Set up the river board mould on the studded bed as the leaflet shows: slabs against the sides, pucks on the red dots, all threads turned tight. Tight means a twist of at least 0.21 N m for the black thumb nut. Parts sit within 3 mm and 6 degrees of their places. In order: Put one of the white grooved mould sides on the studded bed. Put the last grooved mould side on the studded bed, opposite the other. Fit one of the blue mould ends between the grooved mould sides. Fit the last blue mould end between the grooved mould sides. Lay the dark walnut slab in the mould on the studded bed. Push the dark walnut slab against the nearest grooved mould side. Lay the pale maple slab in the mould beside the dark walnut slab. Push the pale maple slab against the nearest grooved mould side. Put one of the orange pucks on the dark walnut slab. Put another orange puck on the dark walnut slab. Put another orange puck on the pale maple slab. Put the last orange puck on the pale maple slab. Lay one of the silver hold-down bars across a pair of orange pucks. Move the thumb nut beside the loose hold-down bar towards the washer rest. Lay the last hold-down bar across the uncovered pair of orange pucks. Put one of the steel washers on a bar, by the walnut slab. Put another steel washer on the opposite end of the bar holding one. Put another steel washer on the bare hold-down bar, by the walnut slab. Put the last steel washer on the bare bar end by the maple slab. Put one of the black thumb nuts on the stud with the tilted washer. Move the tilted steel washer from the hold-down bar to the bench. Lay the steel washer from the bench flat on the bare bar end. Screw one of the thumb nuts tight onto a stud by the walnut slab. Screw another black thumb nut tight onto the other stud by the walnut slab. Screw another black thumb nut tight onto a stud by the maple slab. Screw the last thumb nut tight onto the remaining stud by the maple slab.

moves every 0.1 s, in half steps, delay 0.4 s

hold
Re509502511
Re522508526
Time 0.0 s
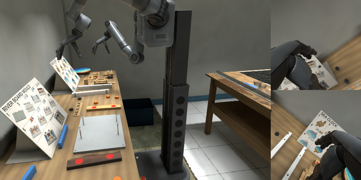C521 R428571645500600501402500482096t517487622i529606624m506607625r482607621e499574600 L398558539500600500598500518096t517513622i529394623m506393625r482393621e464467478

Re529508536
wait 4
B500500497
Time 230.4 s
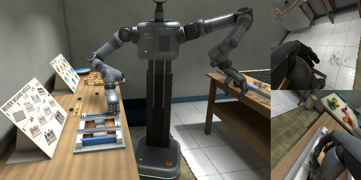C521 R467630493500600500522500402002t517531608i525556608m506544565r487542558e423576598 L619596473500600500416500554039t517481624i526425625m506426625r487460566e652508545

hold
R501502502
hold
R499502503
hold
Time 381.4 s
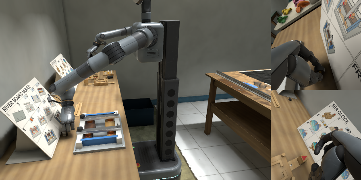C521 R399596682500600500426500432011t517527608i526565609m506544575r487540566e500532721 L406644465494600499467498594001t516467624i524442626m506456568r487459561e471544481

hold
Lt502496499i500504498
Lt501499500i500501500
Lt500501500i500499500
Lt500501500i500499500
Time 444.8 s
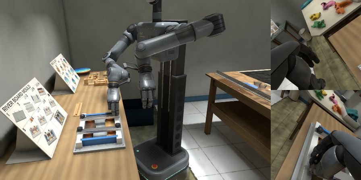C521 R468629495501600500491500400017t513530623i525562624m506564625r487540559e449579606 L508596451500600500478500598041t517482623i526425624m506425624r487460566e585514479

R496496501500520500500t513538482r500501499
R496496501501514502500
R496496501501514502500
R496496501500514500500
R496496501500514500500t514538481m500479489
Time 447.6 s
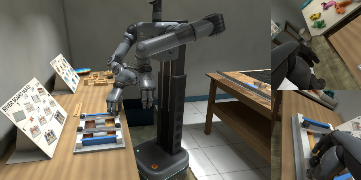C521 R468630494501600500452500412041t516518624i526576625m506575625r487541562e457584604 L508596451500600500478500598041t517482623i526425624m506425624r487460566e585514479

R479440533500496500500
R459442568500492500500
R443456595500488500500e445494591
R435470608502486499500e447490609
R432480612502484499500e457484620
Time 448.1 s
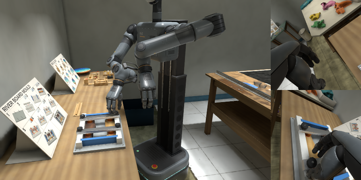C521 R467622496501600500453500412040t516518624i526575625m506575625r487540567e454583606 L508596450500600500478500598041t517482623i526425624m506425624r487460566e585514479

R432484612502482499500
R432482612503482501500
R433482613503482501500
R433484613502480499500
R432484612502478499500
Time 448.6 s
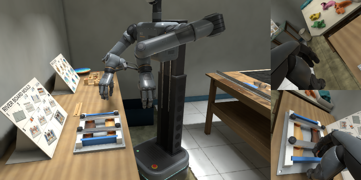C521 R451613522501600499464499407040t516518624i526575625m506575625r487540567e442580636 L508596451500600500478500598041t517482623i526425624m506425624r487460566e585514479

R432482612500478500500
R432482612500480500500
R433482613502480499500
R432484615502480499500
R431484613502480499500
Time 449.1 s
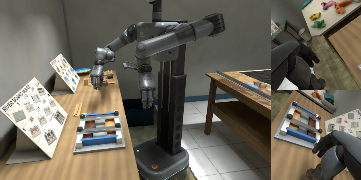C521 R433607553500600500483500401040t516518624i526575625m506575625r487540567e440563669 L508596451500600500478500598041t517482623i526425624m506425624r487460566e585514479

R431482613502480499500
R431480613500482500500
R431480613500482500500
R433482609502484499500
R439482603502486499500e512460504
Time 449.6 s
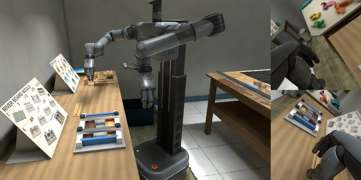C521 R415603583500600500502500400040t516518624i526575625m506575625r487540567e446535689 L508596451500600500478500598041t517482623i526425624m506425624r487460566e585514479

R445484591502488499500
R452486577500492500500
R466492561500494500500
R475494545502496499500
R485496524
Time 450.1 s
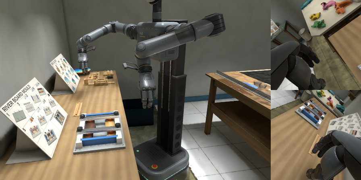C521 R398597612500600500518500402040t516518624i526575625m506575625r487540567e451521693 L508596451500600500478500598041t517482623i526425624m506425624r487460566e585514479

R494498509
hold
hold
hold
hold
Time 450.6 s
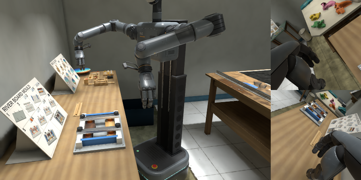C521 R391596624500600500522500402040t516518624i526575625m506575625r487540567e452521693 L508596451500600500478500598041t517482623i526425624m506425624r487460566e585514479

hold
hold
hold
hold
hold
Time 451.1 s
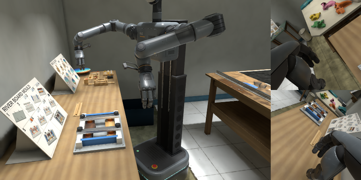C521 R391595624500600500522500402040t516518624i526575625m506575625r487540567e452521693 L508596451500600500478500598041t517482623i526425624m506425624r487460566e585514479

hold
hold
hold
hold
hold
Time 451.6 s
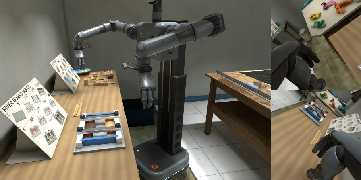C521 R391595624500600500522500402040t516518624i526575625m506575625r487540567e452521693 L508596451500600500478500598041t517482623i526425624m506425624r487460566e585514479

done
